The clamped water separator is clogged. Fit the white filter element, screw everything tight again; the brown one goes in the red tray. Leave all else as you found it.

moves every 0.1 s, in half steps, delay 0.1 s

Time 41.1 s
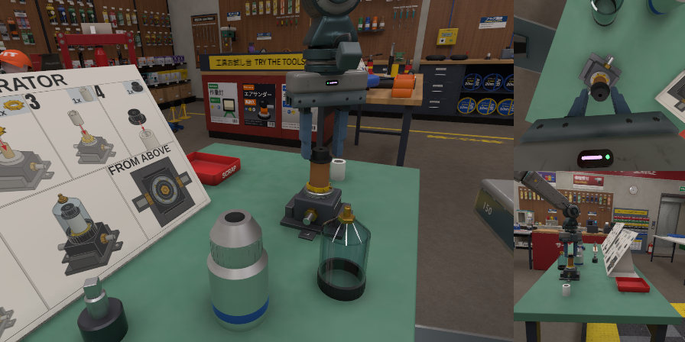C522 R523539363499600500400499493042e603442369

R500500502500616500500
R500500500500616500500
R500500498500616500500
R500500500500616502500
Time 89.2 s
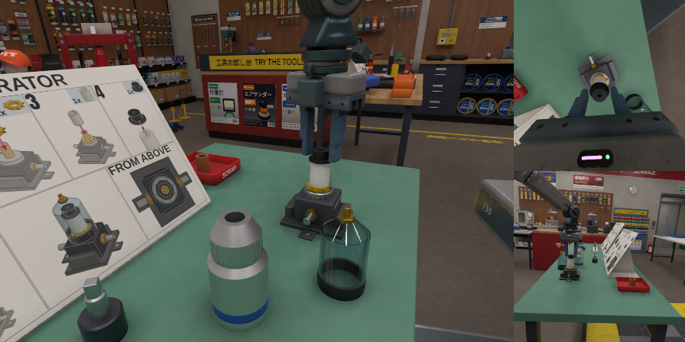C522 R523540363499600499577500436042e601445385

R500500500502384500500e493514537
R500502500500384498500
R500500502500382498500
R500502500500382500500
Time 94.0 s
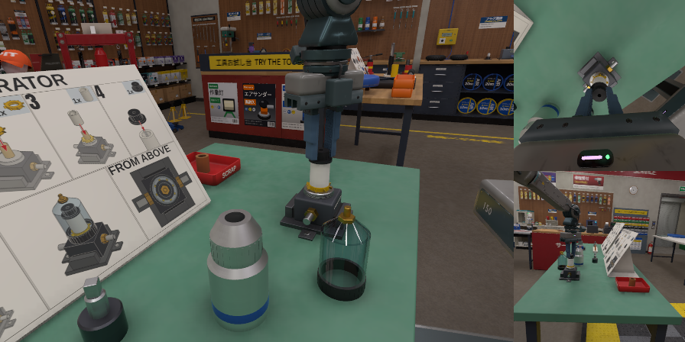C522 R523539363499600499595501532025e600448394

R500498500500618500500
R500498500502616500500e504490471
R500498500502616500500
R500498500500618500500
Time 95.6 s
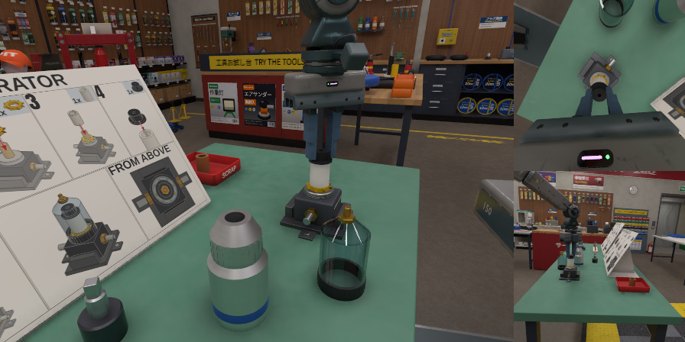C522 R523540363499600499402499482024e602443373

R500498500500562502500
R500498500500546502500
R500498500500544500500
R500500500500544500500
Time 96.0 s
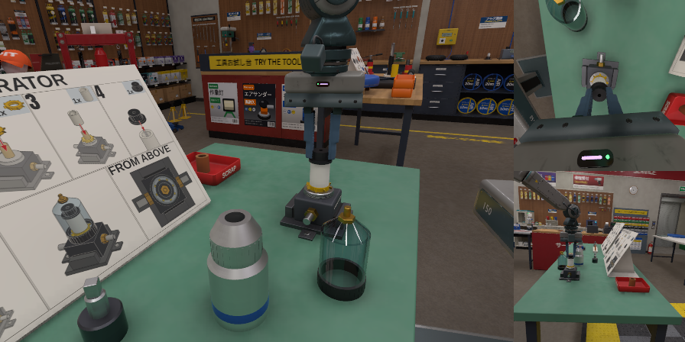C522 R523540363499600499405500531024e602442370

R500500500500542500500
R500500500500484500500
hold
hold
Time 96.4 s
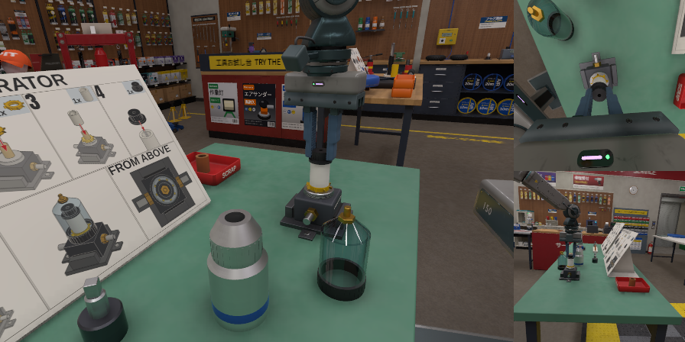C522 R523540363499600499412500547024e602442370

hold
hold
R500500500500500500524
hold
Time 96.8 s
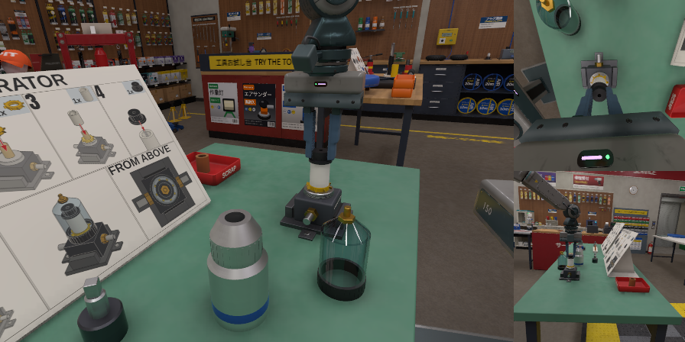C522 R523540363499600499408500539024e602442370

hold
R500500500500498500500
hold
hold
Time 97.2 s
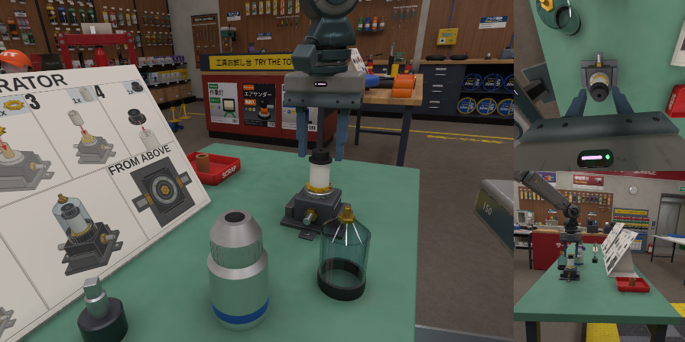C522 R523540363499600499408500539048e602442370

R500482500500494500500
R502464498500482500500
R500462486500450500500
R500474472500416500540
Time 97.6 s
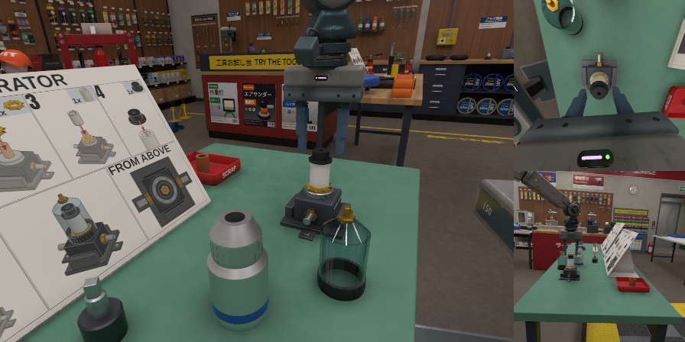C522 R523536362499600499406499534048e604442370

R498486460500396500540
R501490453500390500540
R500494447500388500500
R500496445500388500500
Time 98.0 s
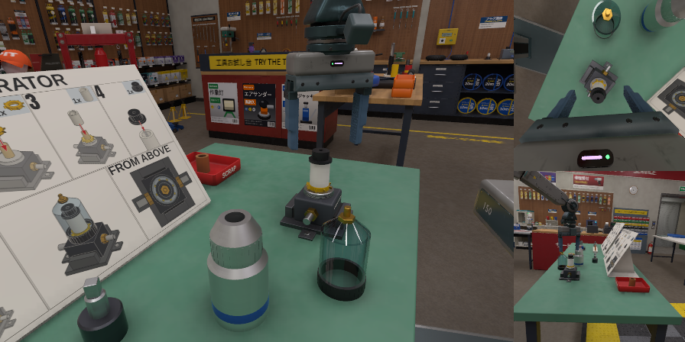C522 R523532355499600499405499470090e604441370

R500498443500388500500
R500500443500388500500e485508506
R498502444500388500500e481510509
R498502446500388500500
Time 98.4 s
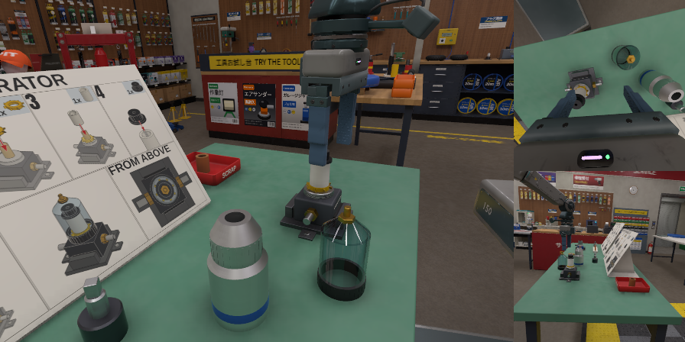C522 R523532344499600499454499411090e602442370

R500504445502388500500
R500506447502388500500
R499510452500388500500
R500514456500390498500
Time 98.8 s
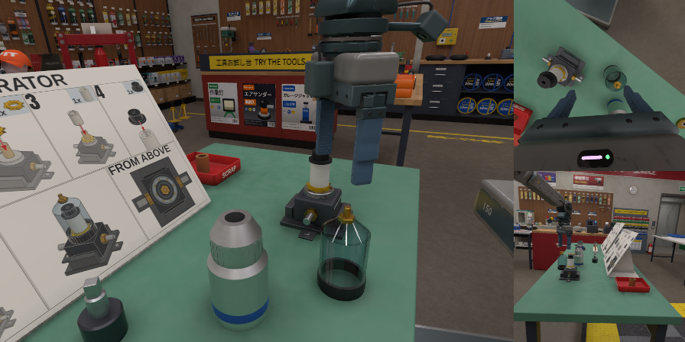C522 R524533333499600500531500405090e598444371

R501520462500390498500
R499524468500396500500e468520517
R499522480500416500500e472518518
R501520490500440500500e480514515
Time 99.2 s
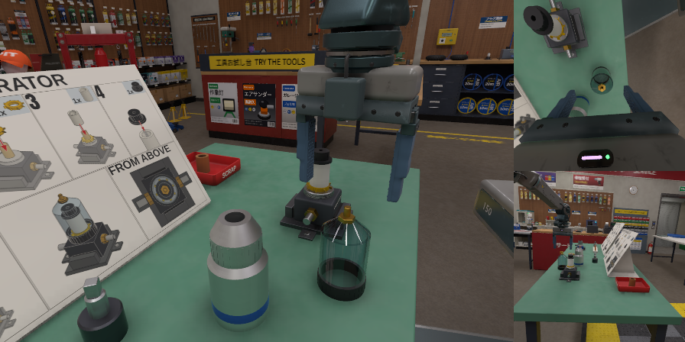C522 R524536325499600499588500453090e592448373

R501512496500468500500
hold
hold
R500500500500500500500
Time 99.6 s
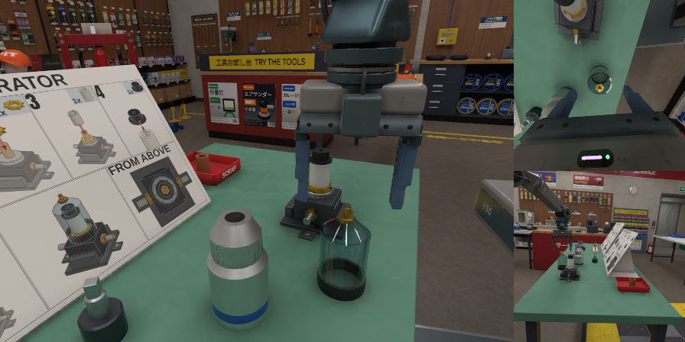C522 R524539323499600499598501479090e590450375

hold
hold
R502520500
R502542500500500500488
R502566500
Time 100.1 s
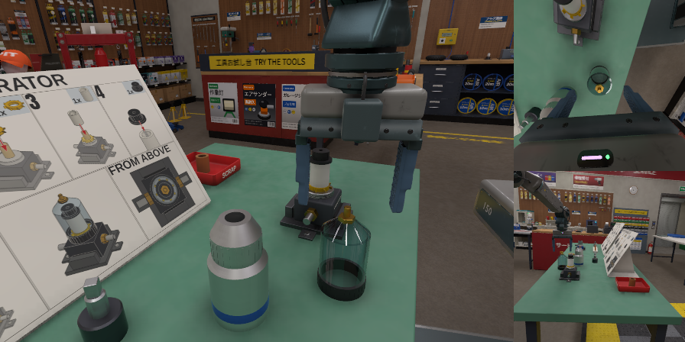C522 R524541323499600499598501479090e589450375

R500574500
R500566502
R500546502
R500522500
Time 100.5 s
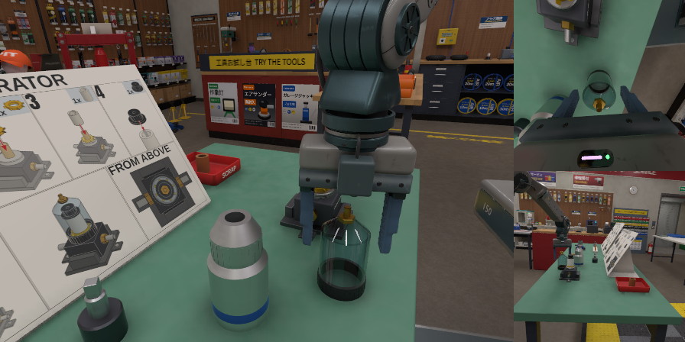C522 R524555323499600499598500479078e584454375

hold
R500500500
R502500502500500500468
hold
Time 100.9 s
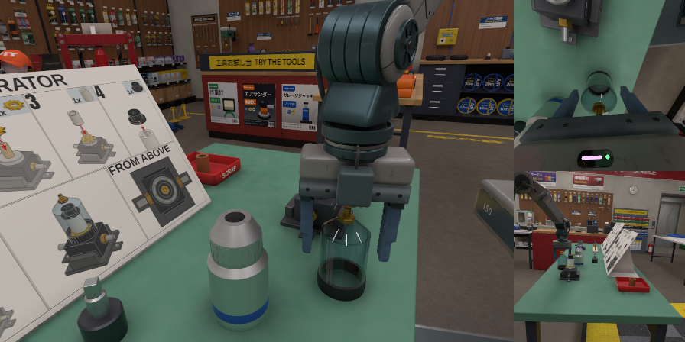C522 R524556323499600499598501479078e583455374

R500498500
hold
hold
R500500500
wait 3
R500478500500492500500
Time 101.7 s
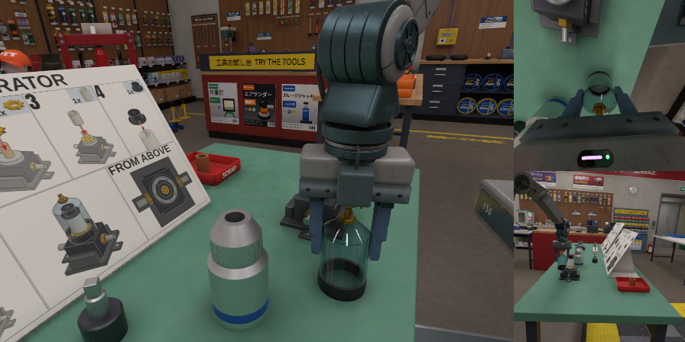C522 R524557323499600499598501479057e583455374

R500452500500480500500
R500418500500448500500
R500398502500418500500
R499386506500400500500e523488533
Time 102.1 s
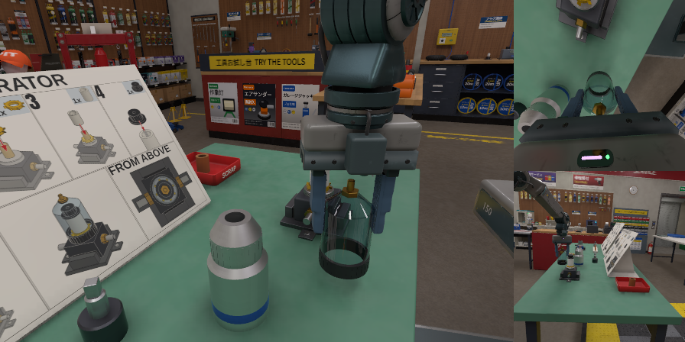C522 R524545323499600499600501504057e586453376

R500388512502394498500e520494538
R498402531502390498500e514498544
R499422551502388498500
R499444579500388498500
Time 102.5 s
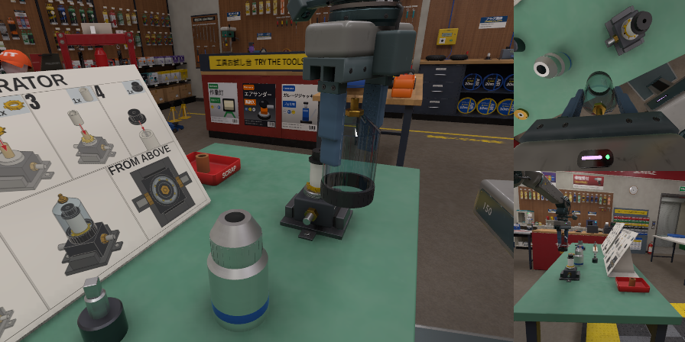C522 R524524327499600500571501571057e590451383

R498464597500388498500
R498482611500390498500e517524590
R498494615500394500500
R499506607500406500500
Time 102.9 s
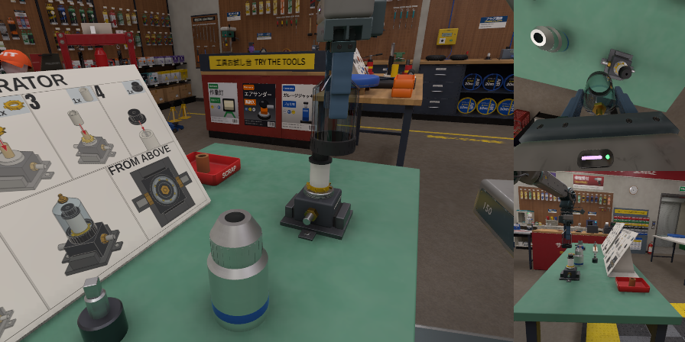C522 R523517347499600499501501600057e594453398

R500520587502420498500
R500550553502446498500
R499574522500468500500
R501580506500484500500
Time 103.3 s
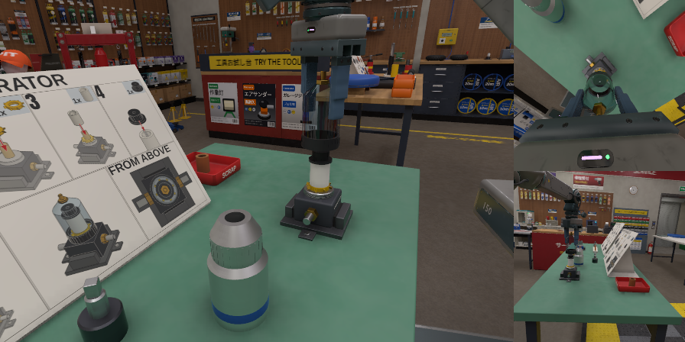C522 R523524362499600499454500589057e596460413

R500570500500490500500
R500556500500494500500
R500544500500496500500
R500526500
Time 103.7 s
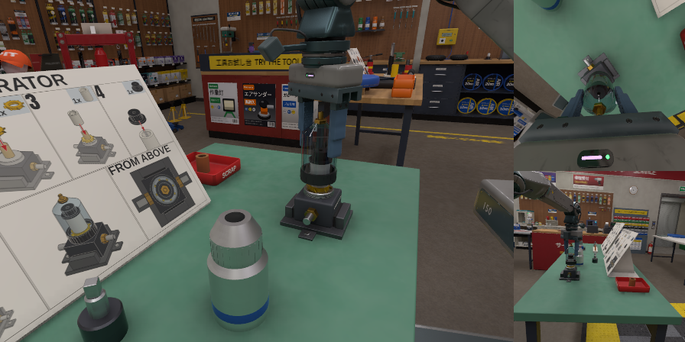C522 R523537363499600499448500586057e593465416

hold
hold
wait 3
R502500500
R502502500
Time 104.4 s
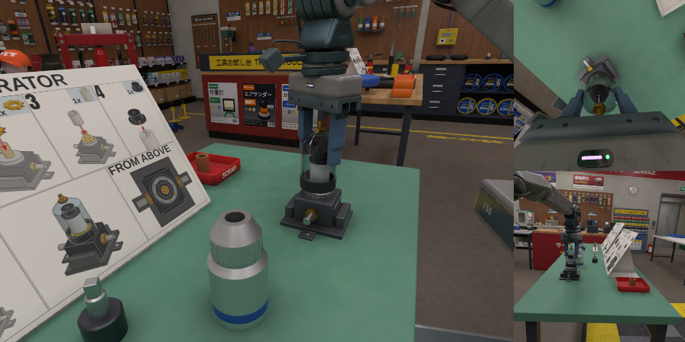C522 R523540363499600499448500585057e592466417

R500506500
R500508500
R500508500
R500508500
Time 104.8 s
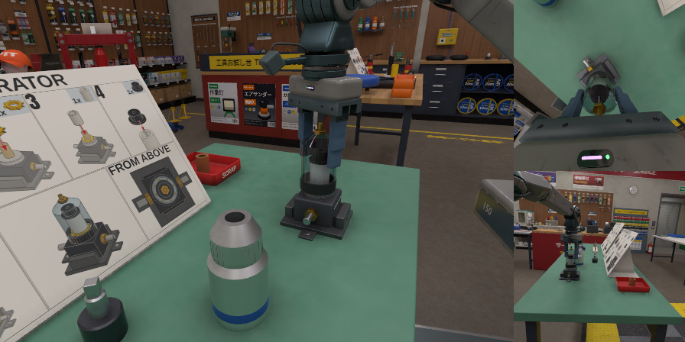C522 R523541363499600499448500585057e591466417

R500508500
R498510500
hold
hold
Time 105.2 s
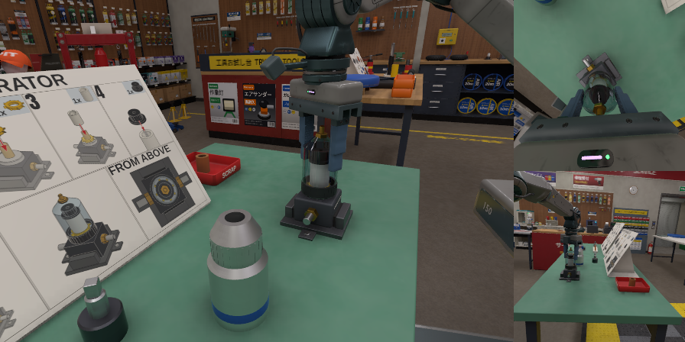C522 R523542363500600499448500585057e591466417

R496504501500546502500e505488489
R496504501500592502500
R498504500500616502500
R498504500500618502500
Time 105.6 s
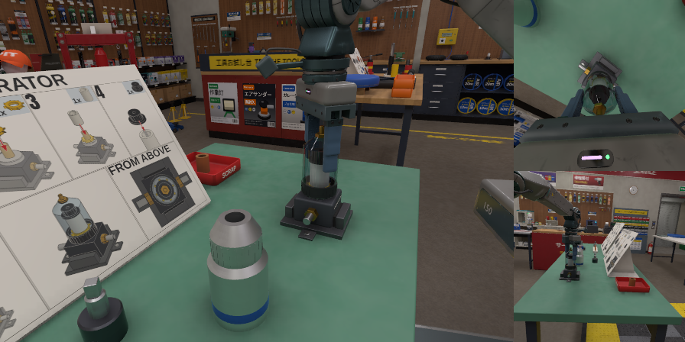C522 R523542363500600499485501599057e592464415

R498504500500620502500
R498504500502620502500
R498502500502620502500
R498502500502620502500e512472454
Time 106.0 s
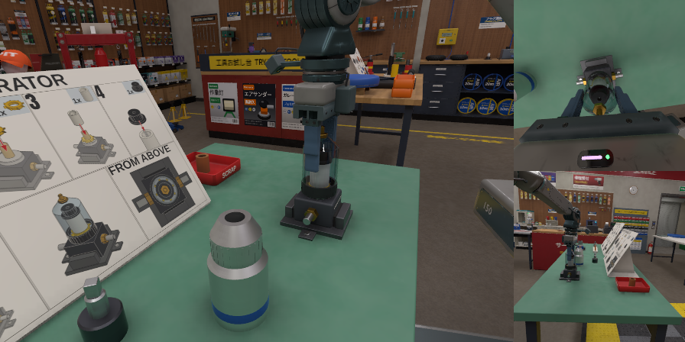C522 R523542363500600499562501579057e595456406

R498502500502620502500
R498502500502620502500
R498502500502620502500
R498502500500620502500
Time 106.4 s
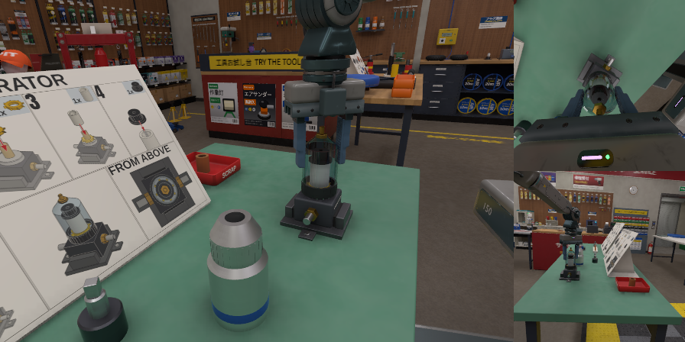C522 R523542363499600499600501507057e598450397

R498500500500620502500
R498500500500620502500
R498500500500620502500
R498500500500620502500
